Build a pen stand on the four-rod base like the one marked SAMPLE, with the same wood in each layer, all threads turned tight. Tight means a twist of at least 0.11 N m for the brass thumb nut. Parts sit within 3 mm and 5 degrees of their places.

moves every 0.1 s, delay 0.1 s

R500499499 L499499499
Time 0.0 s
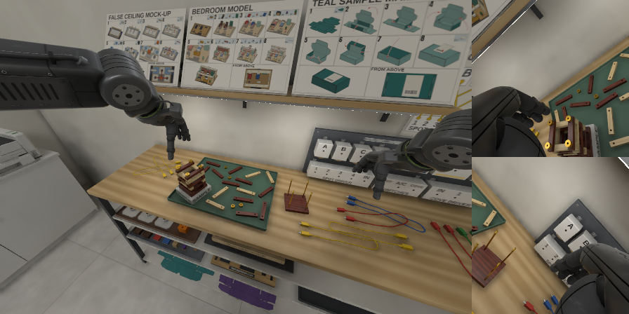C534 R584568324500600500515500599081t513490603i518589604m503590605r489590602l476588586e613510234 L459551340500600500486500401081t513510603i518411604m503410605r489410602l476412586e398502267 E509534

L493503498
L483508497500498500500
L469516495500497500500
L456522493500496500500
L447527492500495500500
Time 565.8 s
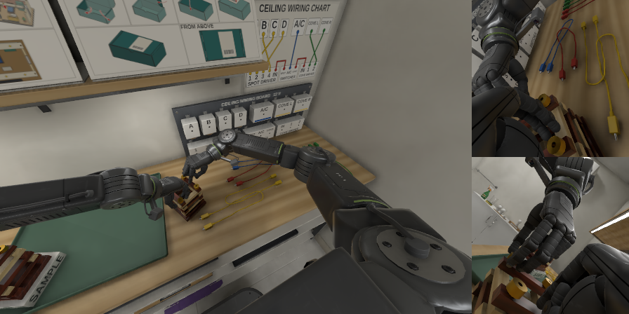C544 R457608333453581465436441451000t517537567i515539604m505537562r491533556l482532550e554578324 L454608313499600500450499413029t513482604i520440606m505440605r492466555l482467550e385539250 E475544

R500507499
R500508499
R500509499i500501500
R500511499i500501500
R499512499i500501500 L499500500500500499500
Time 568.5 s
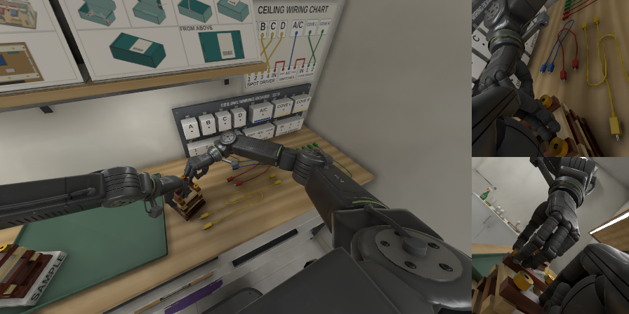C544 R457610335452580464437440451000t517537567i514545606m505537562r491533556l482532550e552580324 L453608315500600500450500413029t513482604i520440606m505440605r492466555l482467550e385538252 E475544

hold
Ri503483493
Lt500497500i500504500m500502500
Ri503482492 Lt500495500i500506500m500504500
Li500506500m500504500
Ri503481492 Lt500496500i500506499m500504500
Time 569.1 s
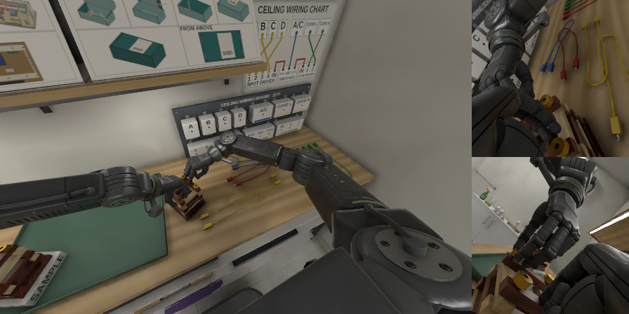C544 R457610335452580464437440451000t517537567i514544606m505537562r491533556l482532550e552580324 L452608315500600500450500413025t513480604i520443606m505442605r492466555l482467550e385538252 E475544

Lt500496500i500506499m500504500
Ri504481491 Li500506500m500504500
Ri504480491 Lt500496500m500504500
Ri504481491 Lt500501500i500499500m500505500
Ri504480490
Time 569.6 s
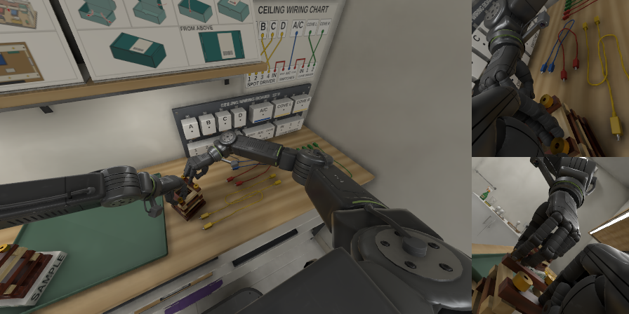C544 R457610335452580464437440451000t517537567i514543605m505537562r491533556l482532550e552580325 L452608315500600500450500413014t513475605i520449606m505448605r492466555l482467550e385538252 E475544

Ri504479490 Lm500505500
Ri505479490 L499501500t501486496i499509497m500505497r500500499l500500499
Ri505478489 Lt502477492i498514496m499509495r500500497l501500498
Lt502480493i498512496m499508495
Ri505477489 Lt503478491i497512495m499509495l501499498
Ri505477488 Lt504475489i497515494m500511494r500500498l501500498
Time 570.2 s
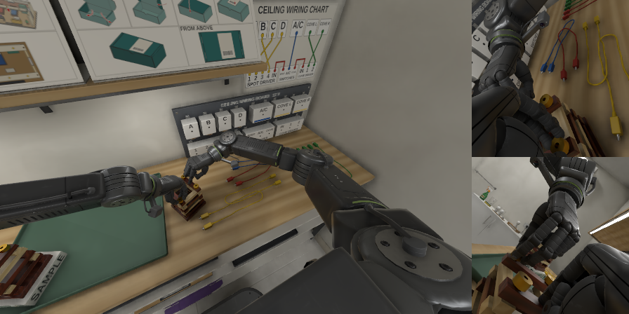C544 R457610334452580464437440451000t517537567i514543605m505537562r491533556l482532550e552580325 L452608315500600500450500413009t512473604i521450605m504451604r492466553l482467548e385538252 E475544

Lm500509495r500500498
Ri505479489 Lt505476490i497516494r500500498l500500498
Ri505478488 Lt505473488i495518493m500511495r500500498l500500498
R499515498 Lt506470485i494520491m500511494r500500498
Ri505477487 L500500500500500500500t507467482i495522489m500512493r500500498l500500498
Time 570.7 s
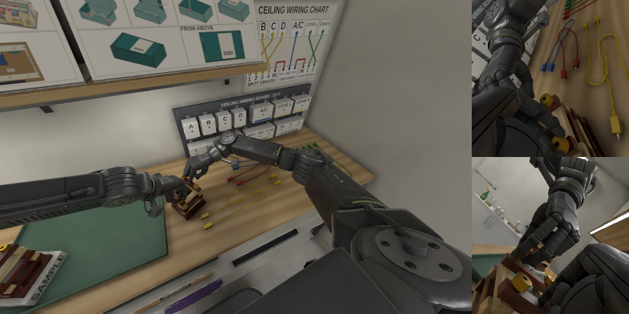C544 R457610334452580464437440451000t517537567i514542605m505537562r491533556l482532550e552580325 L452608315500600500450500413007t512471604i521450606m504453603r492466550l483467546e385538252 E475544

Lt507466482i495524489m500514493r500499498
Lt507466481i493524488m502510495l500499499
Ri505477487 Li494526487m501500502
L503501500500507500500i493528485m500498502r499499499
R501515499 L503501500500518500500
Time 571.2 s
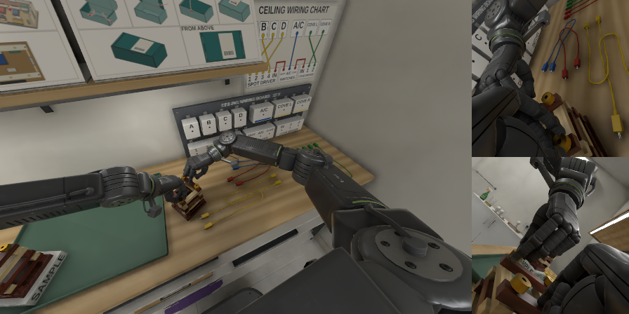C544 R457610334452580464437440451000t517537567i514540605m505537562r491533556l482532550e553580325 L452608315500600500450500413001t513469603i522448606m505463600r492465548l482466544e385538252 E475544

L502502501500528500500
L502501501500533500500i493530484m500496503r500499499l500499499
L502501501500535500500m501495504
R500514499 L502501501500537500500
L502501501500531500500m501494504
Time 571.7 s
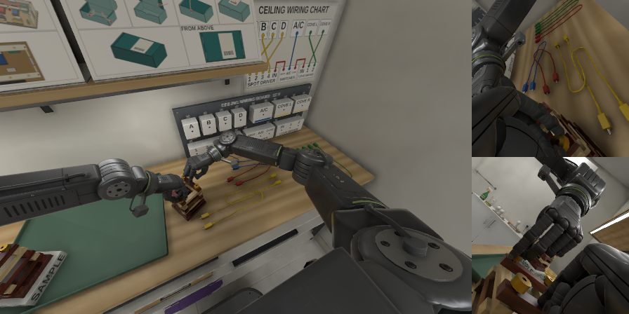C544 R457610334452580464436440451000t517537567i514541605m505537562r491533556l482532550e553580325 L452608315500600500424500435001t513469603i521448607m504463600r491464547l482465543e385538252 E475544

L502501500500521499500m501493505
hold
Ri505477487 Li493531483m501491505
hold
Ri506476487
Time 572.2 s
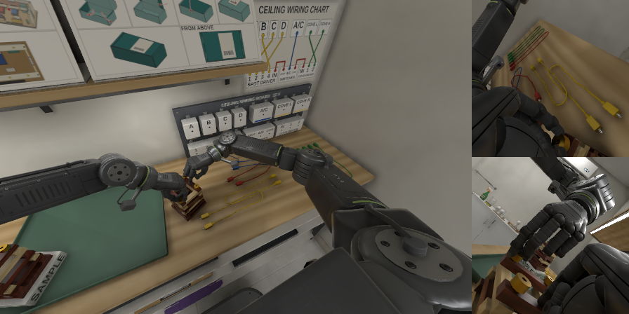C544 R457610334452580464436440451000t517537567i514541605m505537562r491533556l482532550e553580324 L452608315501600501409501458001t513469603i521447607m504464600r492464547l482465543e385544253 E475544

L502501499499503501500i493532483m501489506
L502502499499512501500
Ri506477487 L502502499499522501500
L503502499499521500500
hold
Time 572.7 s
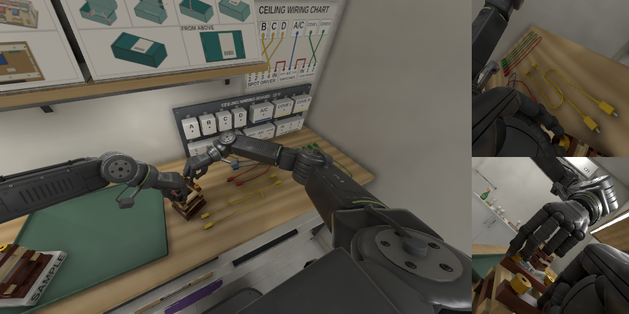C544 R457610334452580464436440451000t517537567i515539604m505537562r491533556l482532550e553580325 L453607316500600500405500468000t513468603i521447607m504463601r492464547l482465543e386546254 E475544

hold
Ri505478487 Li493534481m501490505
hold
Ri505479488
hold
hold
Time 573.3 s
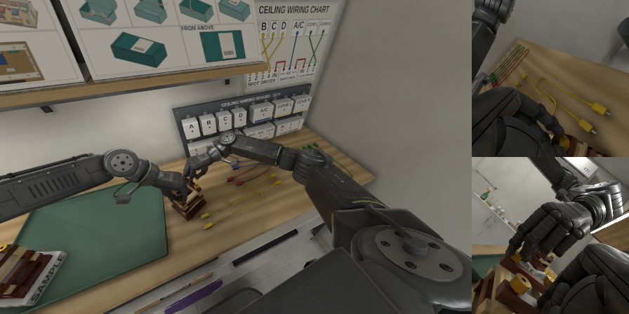C544 R457610334452580464436440451000t517537567i514540604m505537562r491533556l482532550e553580324 L453608315501600500402501479000t513468603i521447607m504463600r492464547l482465543e387548255 E475544

Ri505479488
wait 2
Ri505479488 L501500501500500500500
hold
Ri505480488
Li493533482
L501500501500500500500
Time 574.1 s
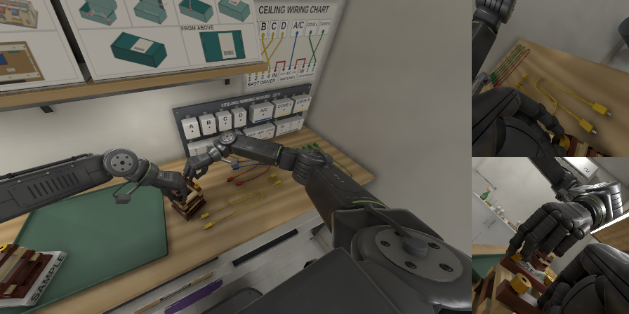C544 R457610334452580464436440451000t517537567i514540605m505537562r491533556l482532550e553580325 L452607316501600500402501478000t513468603i521447607m504463601r492464547l482465543e387548255 E475544

Ri505480489
Ri504480490
hold
Ri505479489 Lt503475488i495526489m501494504
Ri505478488 Lt501491497i498509497m500498501
R500515499 Lt500501500i500499500m500499500
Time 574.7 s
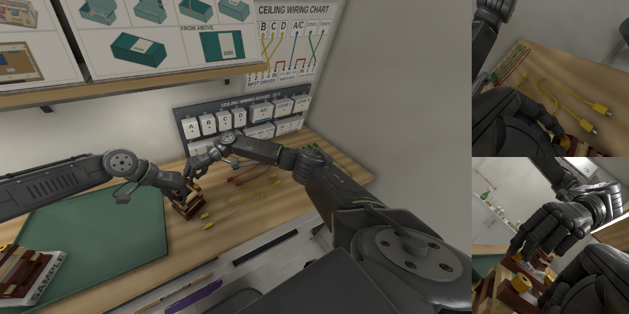C544 R457610334452580464436440451000t517537567i514541605m505537562r491533556l482532550e553580325 L452607316501600500402501478001t513468603i520446607m505463601r492464547l482465543e387548255 E475544

Lt500501500i501499500m500498500
Lt500501500i500498500m500497501
Lt500501499m500496501
Lt500505499i499496499m500489502r500501501l500500501
Lt500512500i499493499m501478504l501502502
Lt499510501i499495499m501473505r500502505l500501503
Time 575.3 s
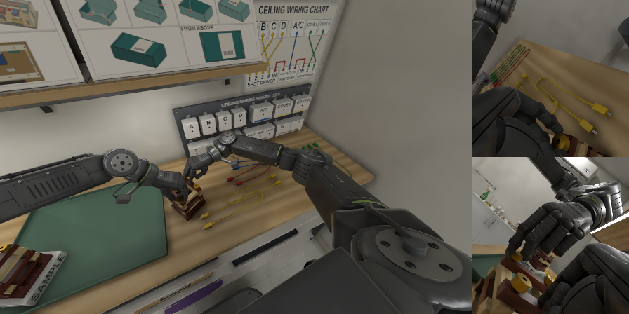C544 R457610334452580464436440451000t517537567i514541605m505537562r491533556l482532550e552580325 L452607316501600500402501478006t513472603i521443607m504462599r492464547l482465543e387548255 E475544

Ri505478487 L500501501i500498499m501471505r500501503l501502504
Li500501499m501477504r500501506l500501505
Lm500498501
Ri505477487 Lm500508501r500500504
Lr500500502
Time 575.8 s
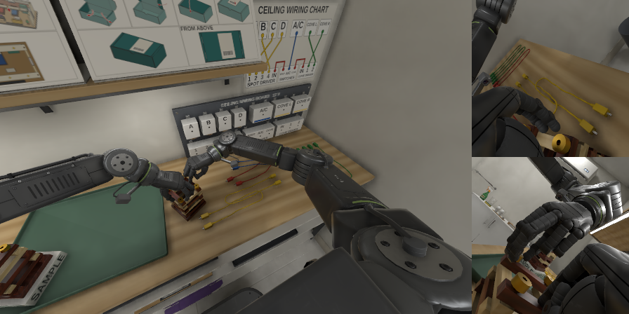C544 R457610334452580464437440451000t517537567i514541605m505537562r491533556l482532550e552580325 L452607316501600500402501478034t512482604i520440605m506430605r492466554l482468549e386548255 E475544

Ll500500501
Lm500502500
Ri505476487
hold
hold
hold
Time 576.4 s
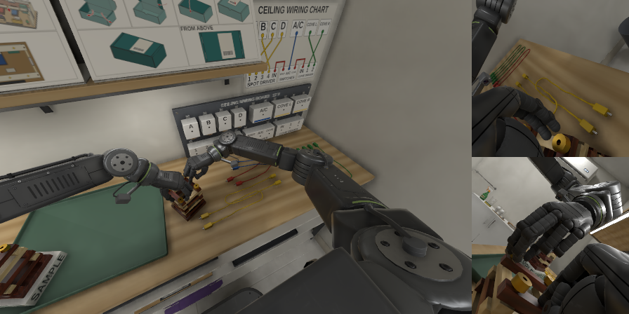C544 R457610334452580464437440451000t517537567i514541605m505537562r491533556l482532550e552580325 L452607316501600500402501478030t512482604i520440605m505440605r492466555l482468550e386548255 E475544

hold
Ri505476486 L500501502500501501500
hold
hold
hold
L501502500499496500500
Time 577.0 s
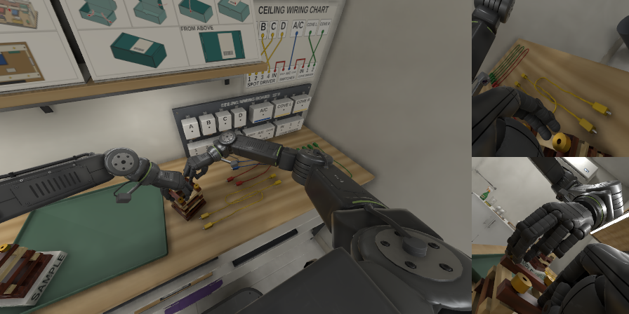C544 R457610334452580464437440451000t517537567i514541605m505537562r491533556l482532550e552580325 L452608316500600500402500479030t512482604i520440605m505440605r492466555l482468550e387548256 E475544

L502503499499491500500
L502502498500485500500
Ri506476486 L501501499500480500500
L501501499500477500500
L501501500500476499500e498479494
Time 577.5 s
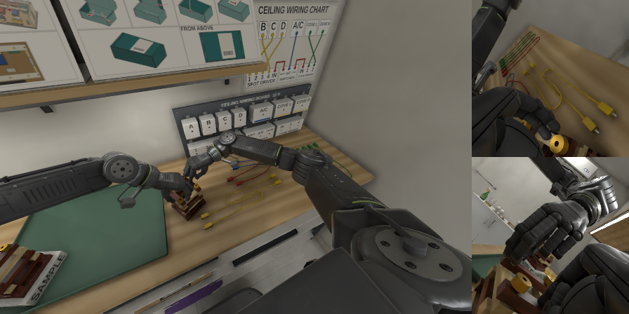C544 R457610334452580464437440451000t517537567i514541605m505537562r491533556l482532550e552580325 L453608316499600500407499462030t512482604i520440605m505440605r492466555l482468550e386546254 E475544

L501501500500476499500
L501500500500477499500
L501500499500477500500
L501501499500477500500
L501501499499476500500
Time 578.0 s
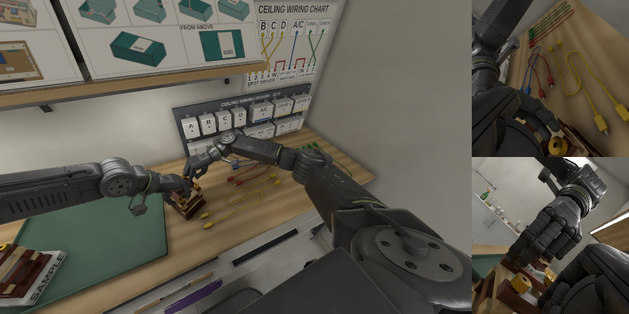C544 R457610334452580464437440451000t517537567i514541605m505537562r491533556l482532550e552580325 L453608315500600500425500434030t512482604i520440605m505440605r492466555l482468550e386537253 E475544

L502501500500477499500
L501500501500479499500
L501500501500483499500
hold
L500500501500495500500
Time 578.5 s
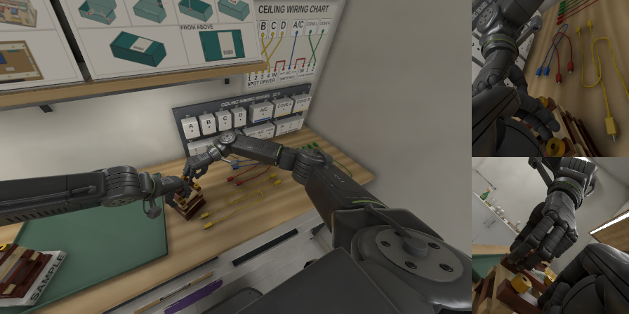C544 R457610334452580464437440451000t517537567i514541605m505537562r491533556l482532550e552580325 L454608315500600500447500415030t512482604i520440605m505440605r492466555l482468550e386535253 E475544

hold
L500501501500499500500
hold
hold
hold
Ri505476486 L499499502
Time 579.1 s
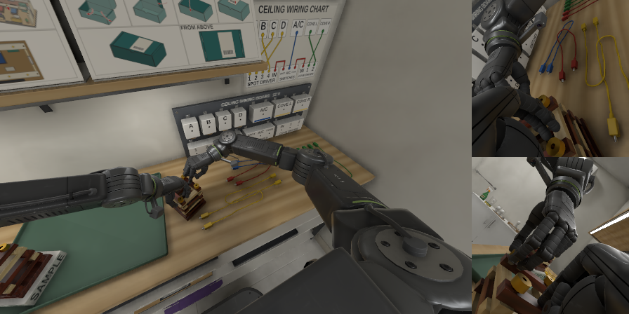C544 R457610334452580464437440451000t517537567i514541605m505537562r491533556l482532550e552580325 L454608315500600500450500413030t512482604i520440605m505440605r492466555l482468550e386536253 E475544

L499499503
L499499503
hold
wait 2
Lt500496500i500504500m500505500
hold
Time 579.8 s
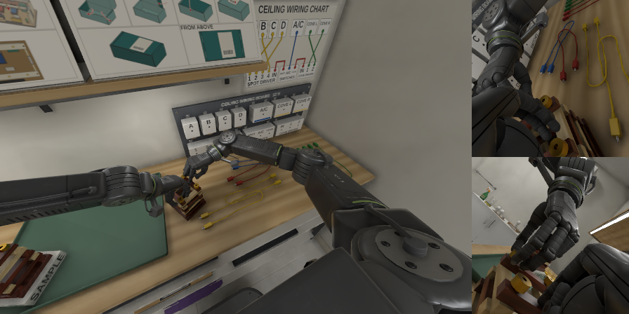C544 R457610334452580464436440451000t517537567i514541605m505537562r491533556l482532550e552580325 L453607315500600500450500413030t512482604i520440605m505440605r492466555l482468550e386536253 E475544

Li500504500m500505500
Lt500496500i500505500m500506500
Lm500505500
Lt500496500i500505500m500506500
Lt500497500i500505500m500506500
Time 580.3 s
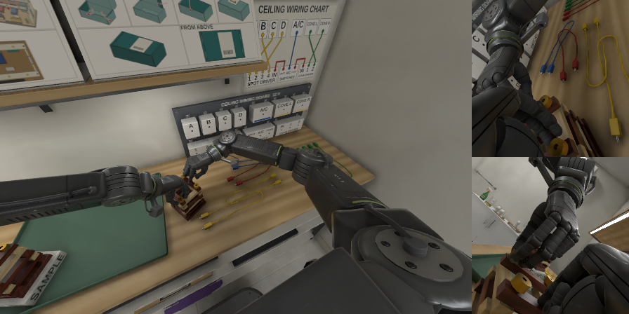C544 R457610334452580464436440451000t517537567i514541605m505537562r491533556l482532550e552580325 L453607315500600500450500413017t513477604i520446605m505448606r492466555l482468550e386536253 E475544

Lt500496500i500505500m500506500
Lt500501500i500505500m500501499
Lt501493498i499503499m500505497
Lt502478492i498509496m499511494r500500498l501499498
Lt504467485i497514493m499517491
Lt503474489i498512495m499513493r500500497
